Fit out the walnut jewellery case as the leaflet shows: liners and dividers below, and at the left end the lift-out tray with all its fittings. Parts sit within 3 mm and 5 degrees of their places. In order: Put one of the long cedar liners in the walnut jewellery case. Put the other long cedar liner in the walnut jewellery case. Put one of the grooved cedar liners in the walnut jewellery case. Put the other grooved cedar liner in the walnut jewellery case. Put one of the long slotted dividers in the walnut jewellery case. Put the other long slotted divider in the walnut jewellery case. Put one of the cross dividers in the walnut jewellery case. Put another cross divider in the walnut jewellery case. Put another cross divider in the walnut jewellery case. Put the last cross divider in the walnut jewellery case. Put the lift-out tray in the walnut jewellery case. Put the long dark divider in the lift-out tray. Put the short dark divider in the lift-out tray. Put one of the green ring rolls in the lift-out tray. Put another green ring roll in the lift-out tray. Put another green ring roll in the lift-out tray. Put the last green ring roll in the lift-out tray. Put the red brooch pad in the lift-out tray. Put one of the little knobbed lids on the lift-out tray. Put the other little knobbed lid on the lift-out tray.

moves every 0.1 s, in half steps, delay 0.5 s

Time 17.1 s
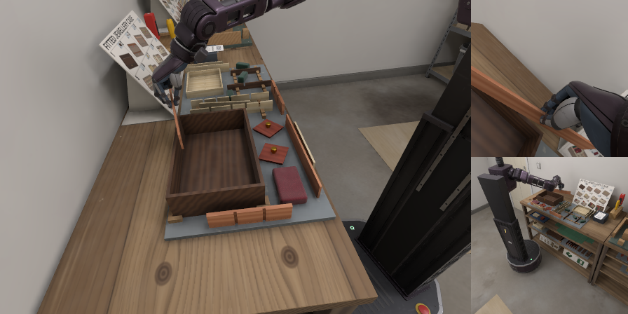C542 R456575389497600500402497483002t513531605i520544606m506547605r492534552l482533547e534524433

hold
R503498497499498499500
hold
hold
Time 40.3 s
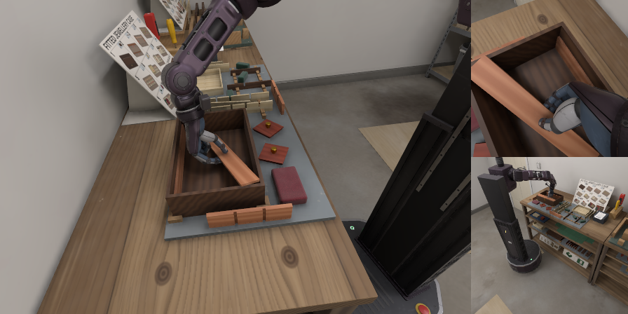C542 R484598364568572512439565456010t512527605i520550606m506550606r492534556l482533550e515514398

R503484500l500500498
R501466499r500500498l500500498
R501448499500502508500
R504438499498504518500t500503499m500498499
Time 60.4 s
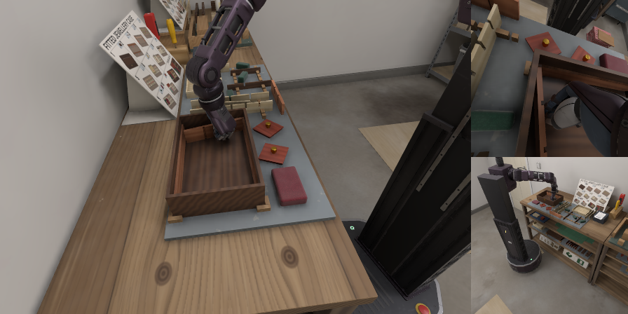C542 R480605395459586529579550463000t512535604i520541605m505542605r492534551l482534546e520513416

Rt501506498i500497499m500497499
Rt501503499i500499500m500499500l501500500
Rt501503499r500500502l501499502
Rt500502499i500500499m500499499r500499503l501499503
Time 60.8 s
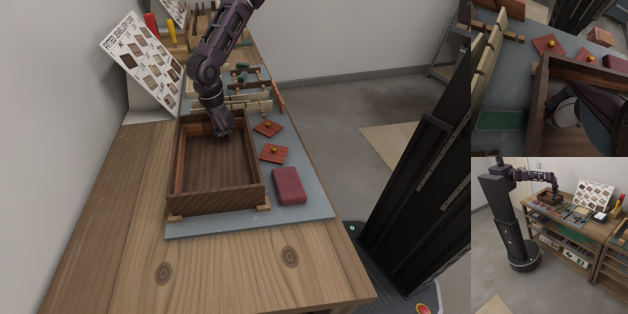C542 R480605397459586529579550463000t512536604i519541605m505541605r492535549l482534545e520512417

Rt500503499
Rr500500502l500500502
Rt501504499
R502492496i501502500
R502476487t501497499i502508502m501506500r500499501l500500501
R502456482t500487500i502515502m501512501r500500502l500499502
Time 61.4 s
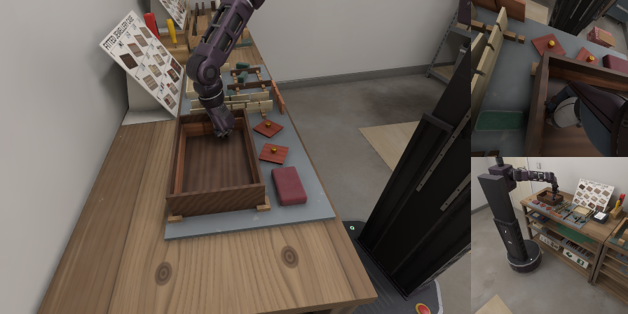C542 R480605397459586529579550463000t512535604i520541605m505541605r492535550l482534545e520512417

R504434480t500483500i500520500m501521501l500499503
R503424486i500515500m500515500r500500502
R503424489i499511499
R503436494i499504499r500500501
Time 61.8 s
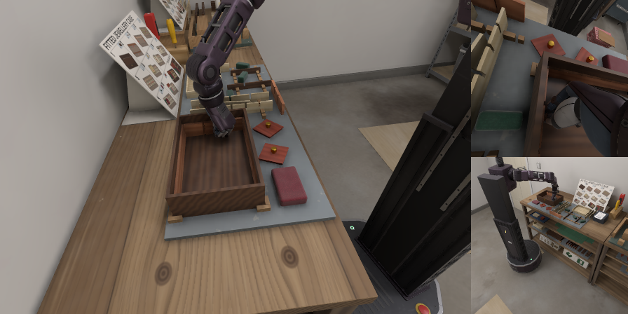C542 R480604397459587529579550463000t512534604i520540605m505542605r492535552l482534547e520512417

R502462496r500500501
hold
R501498499i500501500r500499501
hold
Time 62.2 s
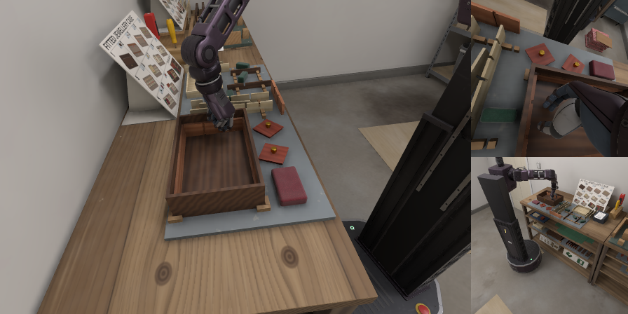C542 R480592394459586529579550463028t512519604i521559606m506560606r492535554l482533549e520505420

hold
hold
R502498496 B500499500
R502498493 B499498500
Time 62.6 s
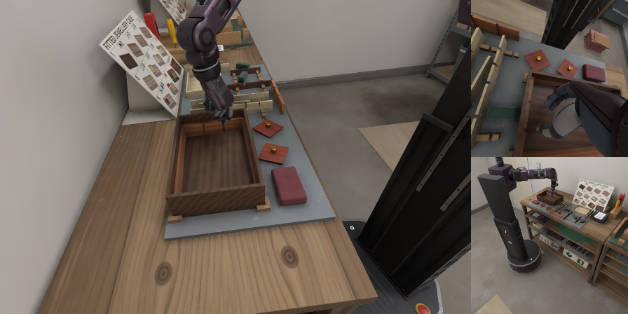C542 R480586393459586529579550463031t512517604i520561605m505561605r492534555l482533550e520501423

R502500493 B499497500
R503500492e496494493 B499496500
R503498489 B499496500
R502498485 B498495500
R502498485 B498494500
R502498485 B497493500
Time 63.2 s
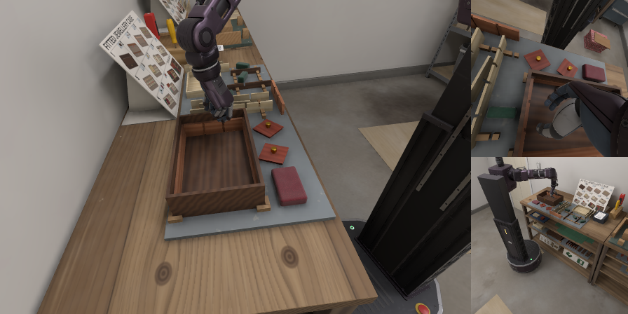C542 R480585393459586529579550463032t512517604i520562605m505561605r492534555l482533550e520501423

R502498485 B497492500
R502498479 B497492500
R502498476 B497491500
R502500476 B497490500
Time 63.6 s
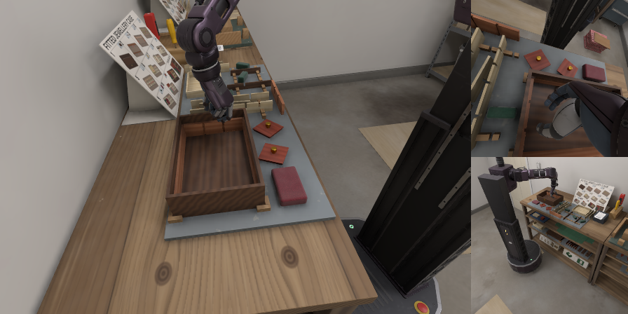C542 R480586393459587529579550463032t512517604i520562605m505561605r492534555l482533550e519500423

R504500475 B496489500
R502498473 B496489499
R503498470 B496489499
R503498470 B496488500
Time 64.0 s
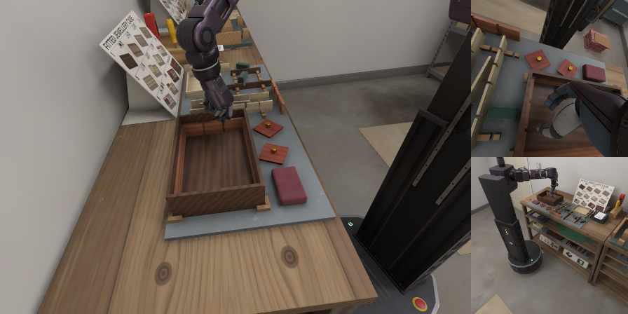C542 R480585393459586529579550463032t512517604i520562605m505561605r492534555l482533550e518501424

R503500468 B495487500
R503498468 B495486500
R503498468 B495486500
R503498468 B495486500
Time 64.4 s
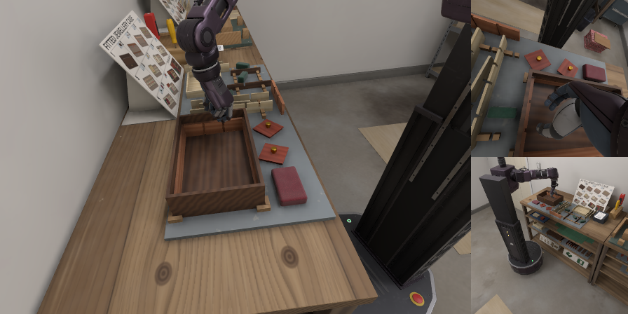C542 R480586393459586529579550463032t512517604i520562605m505561605r492534555l482533550e517501426

R503500465 B495485500
R504498463 B495485500
R503498462e490500468 B495484500
R503498462e493496471 B494484499
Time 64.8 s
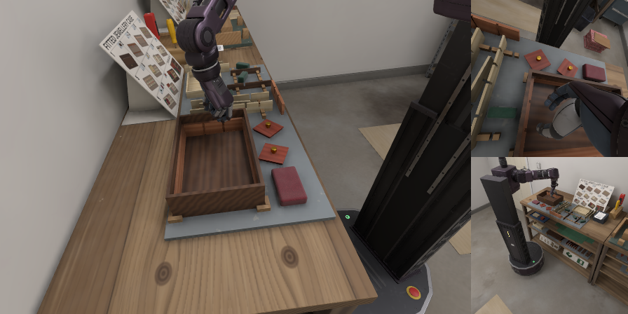C542 R480586393459586529579550463032t512517604i520562605m505561605r492534555l482533550e516502428

R503498462 B494484499
R503498462 B494484500
R503498459 B494483500
R503500459 B494483500
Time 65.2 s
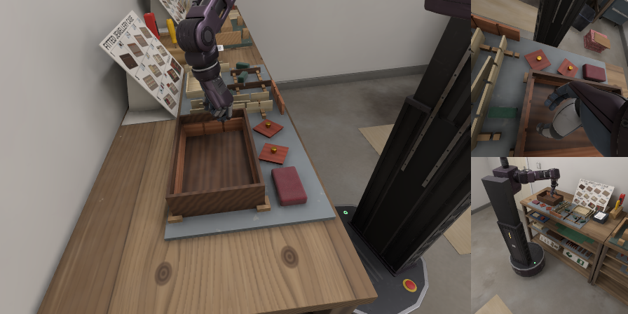C542 R480586393459586529579550463032t512517604i520562605m505561605r492534555l482533550e514503430

R503500462 B494483500
R503498462 B494484500
R502498458 B494483500
R503498459 B494483500
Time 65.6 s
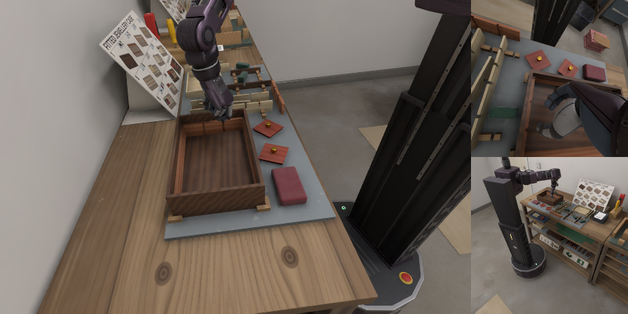C542 R480585394459586529579550463032t512517604i520562605m505561605r492534555l482533550e513503432

R503498459 B494483500
R503500462 B494484499
R504498461 B495484499
R504498461e500500465 B495484500
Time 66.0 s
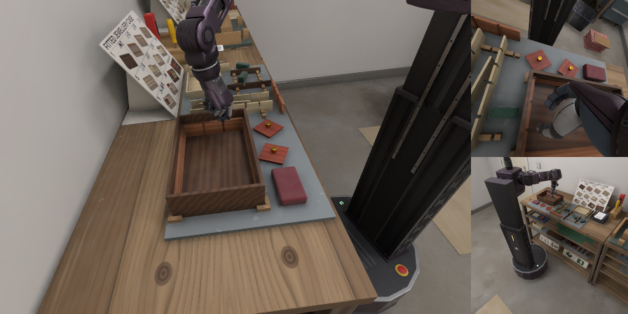C542 R480586394459587529579550463032t512517604i520562605m505561605r492534555l482533550e512504433

R501498460 B494483500
R501500463 B494484500
R504500463 B495484500
R504498463 B495485500
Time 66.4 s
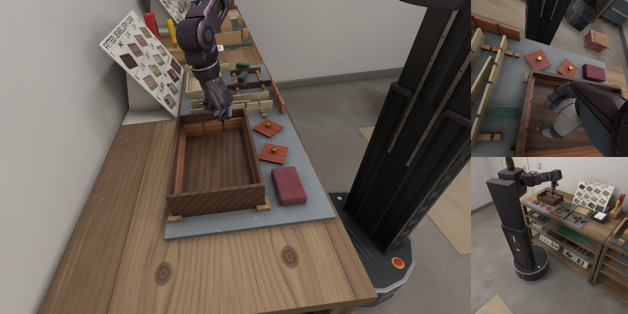C542 R480586394459586529578550463032t512517604i520562605m505561605r492534555l482533550e511505434

R503498462 B495485500
R503498465 B495486500
R503498468 B495487500
R503498470 B495487499
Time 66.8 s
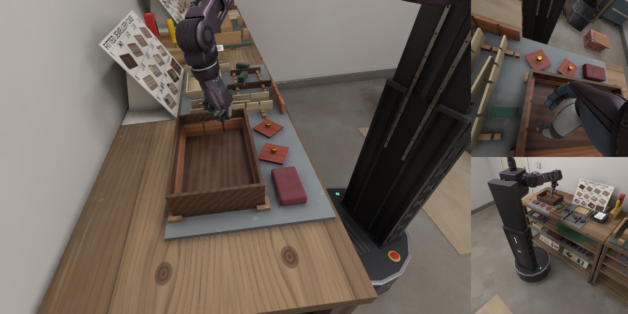C542 R480586394459587529579550463032t512517604i520562605m505561605r492534555l482533550e511506435

R504500469 B495487499
R503500470 B496488500
R502500473500498500500 B496489500
R502498473 B496489500
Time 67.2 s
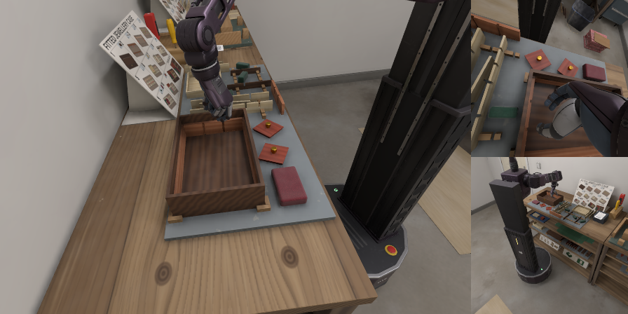C542 R480586394459587529579550463032t512517604i520562605m505561605r492534555l482533550e512507435

R504498475 B496490500
R504498477 B497490500
R502498479 B497491500
R502500479 B497492500
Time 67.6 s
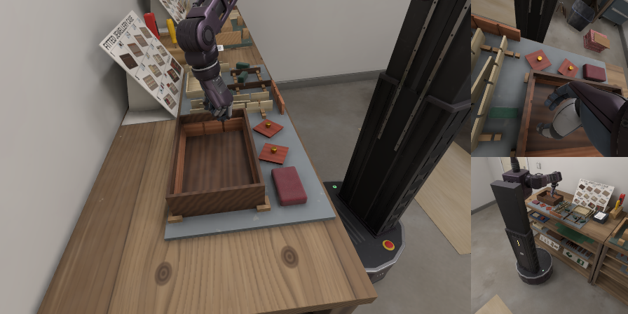C542 R480586394459587529578549463032t512517604i520562605m505561605r492534555l482533550e513509435

R502498482 B498493500
R503498483 B498494500
R501498486 B498495500
R502500487 B498495500
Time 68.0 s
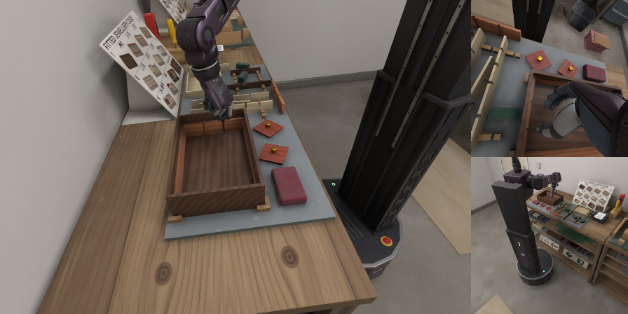C542 R480586394459587529579549463032t512517604i520562605m505561605r492534555l482533550e515510435

R505498490 B499496500
R503498492 B499497500
B499498500
R503500494
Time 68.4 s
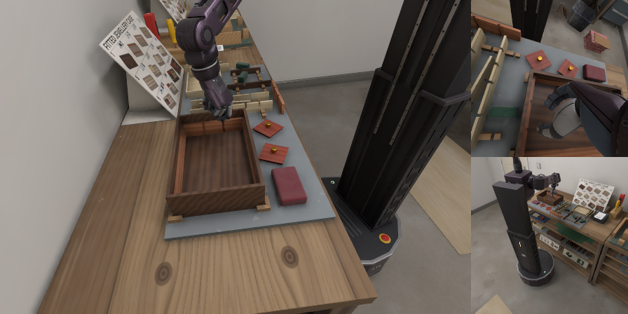C542 R479586394459587529579549463032t512517604i520562605m505561605r492534555l482533550e516511434

hold
hold
hold
R519490518497494494500
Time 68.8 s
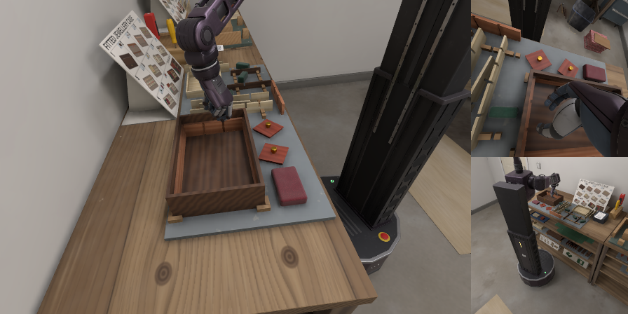C542 R479586394459587529579549463032t512517604i520562605m505561605r492534555l482533550e517512433

R540480537493488490500
R566480565489482483500
R583488584487476477500
R595494597487472471500e487486635
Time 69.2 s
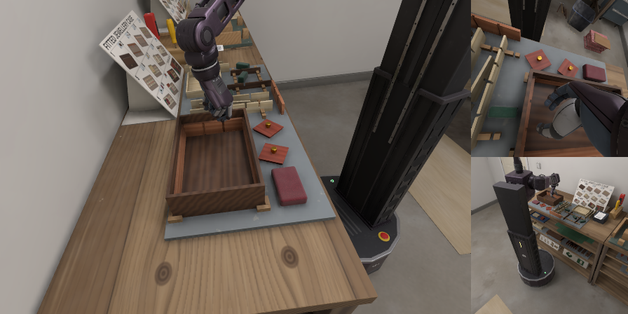C542 R480586394459587529579549463032t512517604i520562605m505561605r492534555l482533550e518512433

R601496600487470471500e497492623
R604498600488468470500e508496618
R604500600490468468500e513494602
R603500599493468466500e517490588
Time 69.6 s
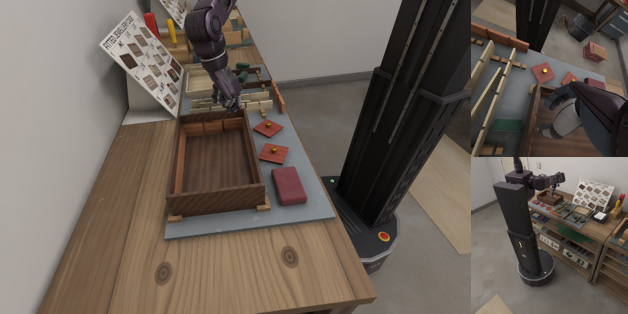C542 R488583401464591521585542469032t512517604i520562605m505561605r492534555l482533550e513508446

R601500597494470464500e521494581
R593510588495472469500e524508570
R579528577497476473500e523520555
R552548547498484483500e515530522
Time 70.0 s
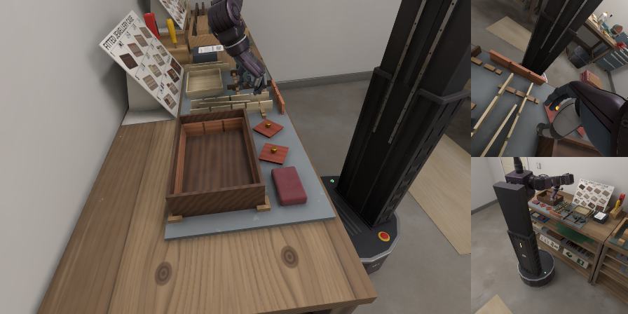C542 R507583420478597507596523485032t512517604i520562605m505561605r492534555l482533550e512506471

R522556518500494492500e506530497
R506542500
hold
hold
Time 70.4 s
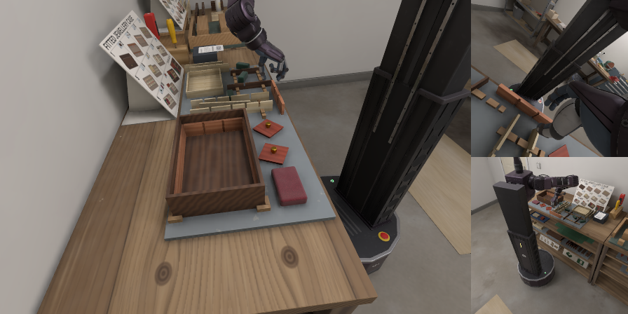C542 R525584438498600500600502503032t512517604i520562605m505561605r492534555l482533550e515506487

hold
hold
hold
hold
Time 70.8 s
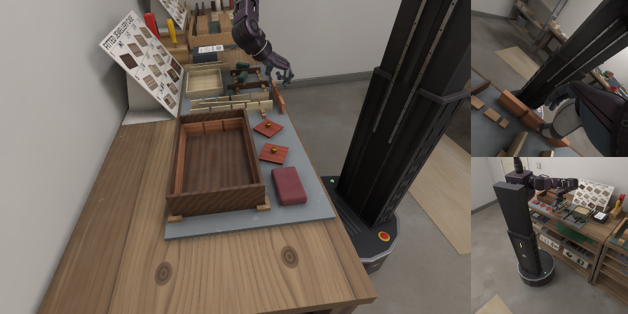C542 R530593442504600500600496508032t512517604i520562605m505561605r492534555l482533550e517511489

hold
R500516497t500505500i500496500m500495500
R500532497
R500536497i500496500m500495500
R501528499t500504500i500496500m500495500
R501514499t500504500i500496500m500495500
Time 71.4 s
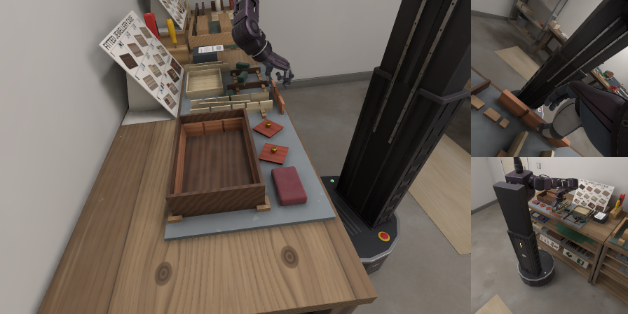C542 R530593442504600500600496508032t512517604i520562605m505561605r492534555l482533550e517511488

Ri500496500m500495500
Rt500504500i500496500m500495500
Rt500504500i500496500m500495500
Rt500504500i500496500m500495500
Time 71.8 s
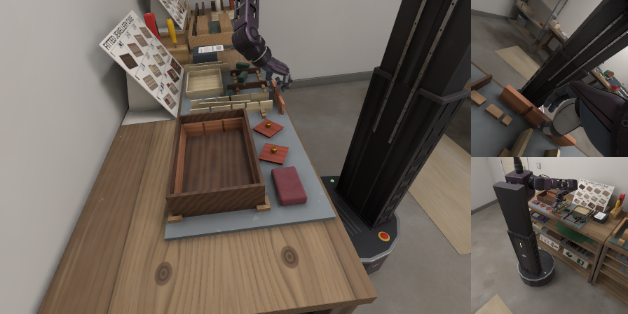C542 R530598442504600500600496508023t512521604i520558605m505557605r492534555l482533550e517514487

Rt500504500i500496500m500495500
Rt500501500i500496500m500499500
R501496499t500499500i500495500
R501476499i500495500
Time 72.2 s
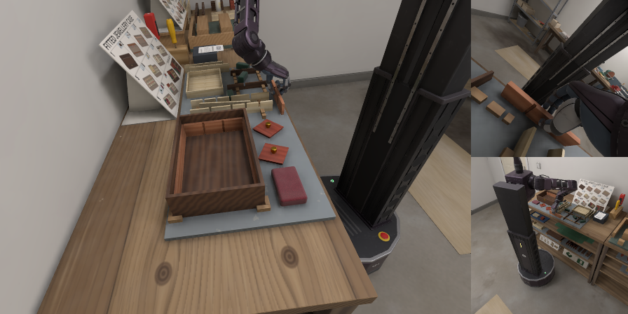C542 R530600442504600500600496508014t512525604i520553605m505551605r492534555l482533550e517516486

R501450499i500495500
R501424499t501507498i500499499m500497498
R501408499t501512497i499499499m500495498r500500498l500500498e495436524
R501404499l501500498e492428515
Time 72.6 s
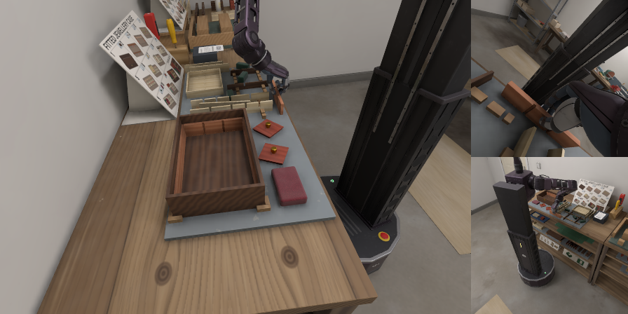C542 R530600442504600500600496508007t512528605i520549605m506547606r492534555l482533550e517516486

R504416499i499497499r500500497e497440514
R504448499t501508498i499496498m499495498l501500498e500466508
R501478499i499495498r500500498e501490504
Rr500500498l500500498
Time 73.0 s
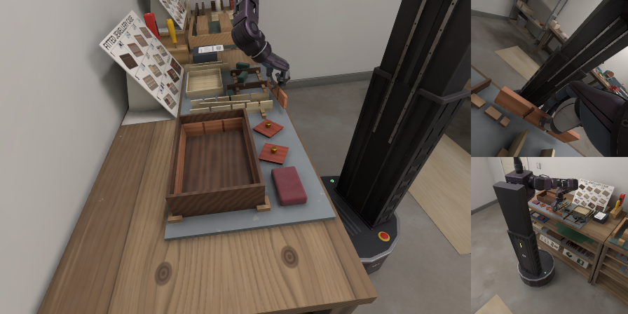C542 R530592442503600500600497508007t512526605i520545606m505547605r492534555l482533550e517511489

hold
Rr500500498l500500498
hold
hold
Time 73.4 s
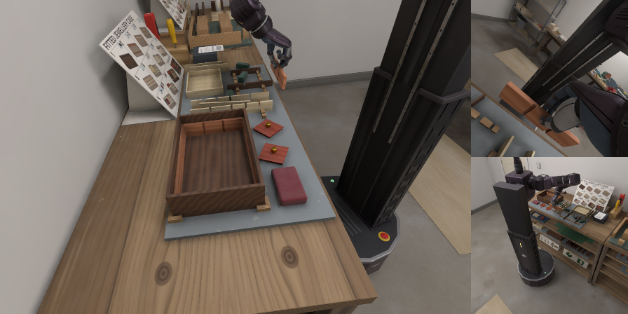C542 R530576442503600500600497508005t513529604i520547606m506547606r492534553l483533547e516500492

Rt500509497m500496498r499501498l500501499 B501504500
B503512500
B506522500
R503498492 B508531500
B510539500
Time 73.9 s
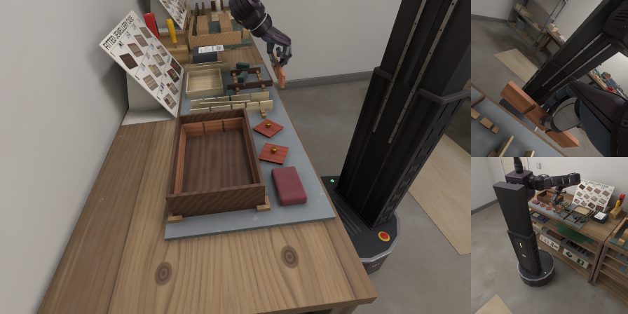C542 R530576442504600500600496508005t513529605i520546605m505546605r492533550l482533545e516500492

B512547500
B514552500
B516558500
B516562500
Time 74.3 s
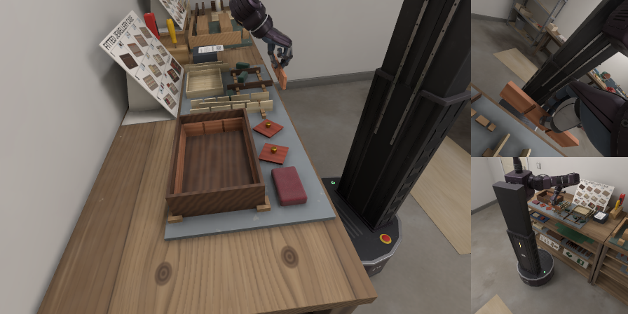C542 R530576439504600500600496508005t513529604i520546605m506546605r491534548l482534544e517500487

B517567500
B518568500
B518568500
B518569500
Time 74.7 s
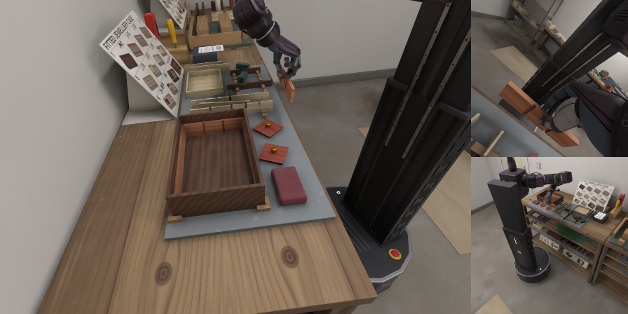C542 R532576415503600500600497508005t513529604i520546605m506546605r491534548l482534544e519500462

B518568500
B517564500
B516562500
B514556500
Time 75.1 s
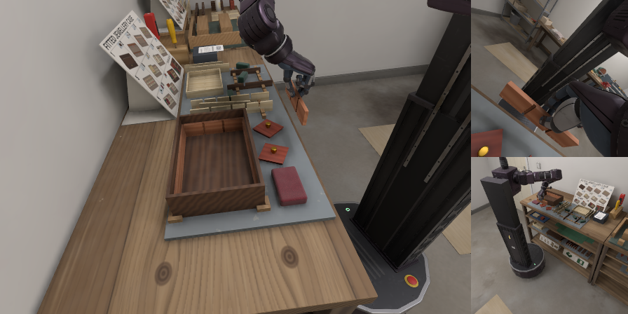C542 R535576390503600500600497508005t513529604i520546605m506546605r491534548l482534544e522500440

B513550500
B511543500
B509535500
B507527500
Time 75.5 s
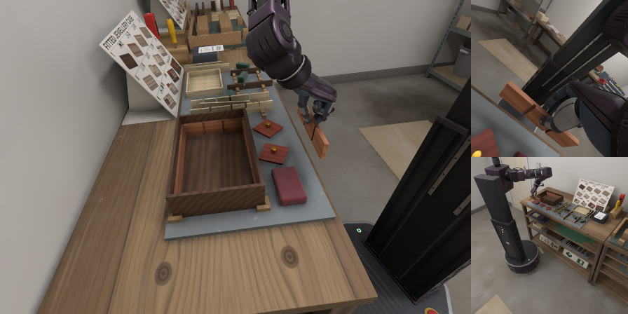C542 R538576360504600500600496508005t513529604i520546605m506546605r491534548l482534544e525500410

B505519500
B503510500
hold
hold
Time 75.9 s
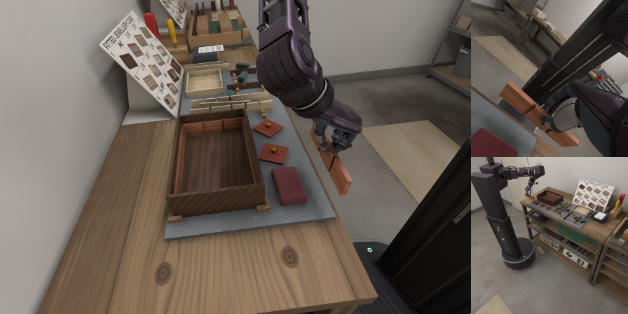C542 R540576338504600501600496508005t513529604i520546605m506546605r491534548l482534544e527500388

hold
hold
hold
Rt499508498i500497499r500501499l500501499
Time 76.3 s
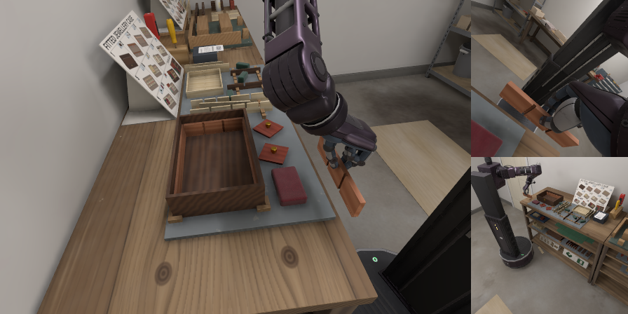C542 R541576328504600501600496508005t513529604i520546605m506546605r491534548l482534544e528500379

hold
hold
R487500504500514500500
R470498506500530500500
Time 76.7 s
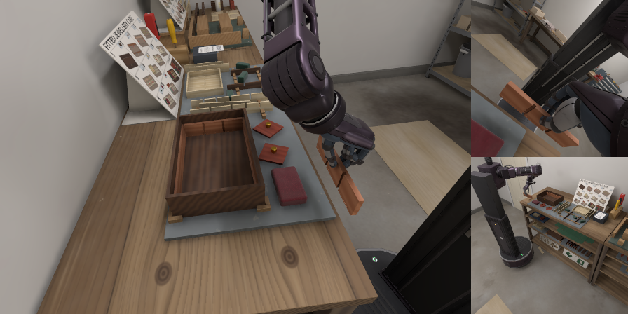C542 R541576330504600500600496508005t513529604i520546605m506546605r491534548l482534544e528500379

R454498510500546500500
R443500512500556500500
R437500515501564501500
R434498515501566501500e517498530
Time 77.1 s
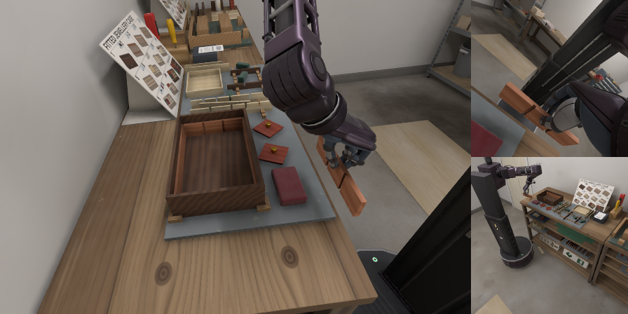C542 R541576329504600500600496508005t512529605i520546605m506546605r491535547l482535543e528500379

R434498515501566501500e519494532
R433500516500566503500e516498526
R433500516500566503500e517504525
R433498516499568501500e515500522
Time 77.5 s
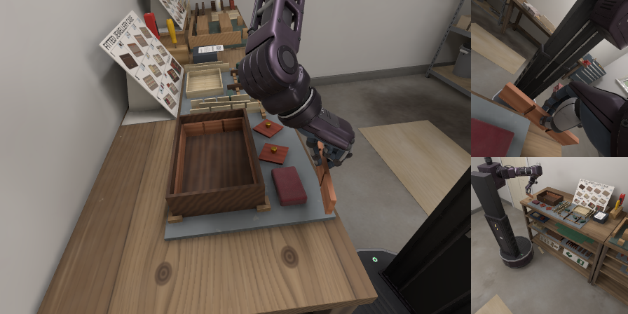C542 R533576331504600499598496481005t512529605i520546605m506547605r491535547l482535543e530500384

R434500515500568500500t501509497r500501500
R434500515501566501500
R433496513501566501500
R434498515501566501500
